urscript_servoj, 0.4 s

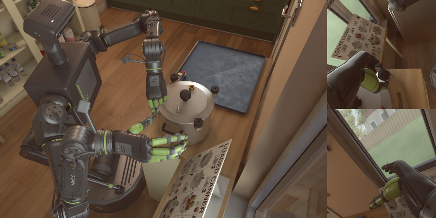R joints 48 56 13 121 59 -78 88, 476 -341 412, 69 68 -25, 72 -66 20, 96, tips 15 -12 123, 21 106 124, 4 106 125, -13 107 122, -28 104 102. L joints 103 19 -80 100 103 -65 2, 393 -83 196, 1 1 -100, -15 99 1, 27, tips 15 -18 124, 15 -76 125, 6 -44 72, -10 -40 63, -21 -39 57. Torso joints 300. Base. Camera 525 -684 898, -10 64 -77, 99 10 -4
servoj([0.8373, 0.9714, 0.2216, 2.1034, 1.0384, -1.3620, 1.5397]) # right
rq_move(0) # right
set_thumb([0.015, -0.012, 0.123]) # right
set_index([0.021, 0.106, 0.124]) # right
set_middle([0.004, 0.106, 0.125]) # right
set_ring([-0.013, 0.107, 0.122]) # right
set_little([-0.028, 0.104, 0.102]) # right
servoj([1.7997, 0.3343, -1.4027, 1.7477, 1.7953, -1.1273, 0.0398]) # left
rq_move(183) # left
set_thumb([0.015, -0.018, 0.124]) # left
set_index([0.015, -0.076, 0.125]) # left
set_middle([0.006, -0.044, 0.072]) # left
set_ring([-0.010, -0.040, 0.063]) # left
set_little([-0.021, -0.039, 0.057]) # left
set_torso([0.300])
set_base([0.000, 0.000, 0.0000])

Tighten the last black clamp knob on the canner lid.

servoj([0.8360, 0.9707, 0.2218, 2.1026, 1.0374, -1.3612, 1.5390]) # right
servoj([2.0104, 0.2744, -1.5549, 1.9192, 1.4466, -1.2206, 1.1058]) # left
set_index([0.015, -0.075, 0.125]) # left
set_middle([0.006, -0.044, 0.074]) # left
set_ring([-0.010, -0.040, 0.065]) # left
set_little([-0.021, -0.039, 0.059]) # left
set_base([0.000, 0.000, -0.0001])
